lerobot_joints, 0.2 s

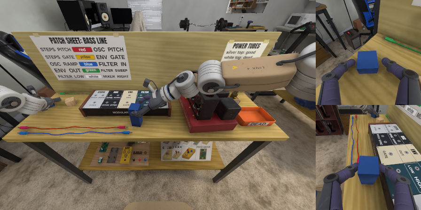R joints 112 13 -115 90 -13 13 -168, 463 96 99, 13 80 -58, 99 -16 0, 37, tips 0 -27 146, 0 27 147. L joints 105 59 -123 79 -35 -38 -129, 588 616 20, 65 54 -54, 64 -77 0, 60, tips 0 39 146, 0 -38 147. Torso joints 366. Base. Head 0 41. Camera 122 2 422, 75 0 -66, 0 -100 0
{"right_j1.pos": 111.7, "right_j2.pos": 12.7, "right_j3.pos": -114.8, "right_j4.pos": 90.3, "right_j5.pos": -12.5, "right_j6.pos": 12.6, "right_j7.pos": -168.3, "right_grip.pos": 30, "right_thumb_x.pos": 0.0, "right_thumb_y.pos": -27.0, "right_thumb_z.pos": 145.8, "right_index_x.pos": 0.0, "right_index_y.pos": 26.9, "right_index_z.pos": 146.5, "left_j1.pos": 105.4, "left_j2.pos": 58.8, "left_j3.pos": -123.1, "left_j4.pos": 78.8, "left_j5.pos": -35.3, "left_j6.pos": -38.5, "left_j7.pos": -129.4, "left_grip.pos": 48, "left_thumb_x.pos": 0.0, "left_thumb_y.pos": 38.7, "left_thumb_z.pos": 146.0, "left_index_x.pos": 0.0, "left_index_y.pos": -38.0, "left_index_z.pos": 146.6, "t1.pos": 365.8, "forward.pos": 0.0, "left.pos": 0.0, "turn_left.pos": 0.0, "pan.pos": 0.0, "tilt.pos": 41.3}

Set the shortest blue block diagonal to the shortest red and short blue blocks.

{"right_j1.pos": 111.7, "right_j2.pos": 12.7, "right_j3.pos": -114.8, "right_j4.pos": 90.3, "right_j5.pos": -12.5, "right_j6.pos": 12.6, "right_j7.pos": -168.3, "right_grip.pos": 18, "right_thumb_x.pos": 0.0, "right_thumb_y.pos": -17.7, "right_thumb_z.pos": 142.9, "right_index_x.pos": 0.0, "right_index_y.pos": 12.8, "right_index_z.pos": 142.6, "left_j1.pos": 105.4, "left_j2.pos": 58.9, "left_j3.pos": -123.1, "left_j4.pos": 78.8, "left_j5.pos": -35.2, "left_j6.pos": -38.4, "left_j7.pos": -129.5, "left_grip.pos": 46, "left_thumb_x.pos": 0.0, "left_thumb_y.pos": 35.6, "left_thumb_z.pos": 145.9, "left_index_x.pos": 0.0, "left_index_y.pos": -35.1, "left_index_z.pos": 146.6, "t1.pos": 365.9, "forward.pos": 0.1, "left.pos": 0.2, "turn_left.pos": 0.0, "pan.pos": -0.1, "tilt.pos": 41.3}
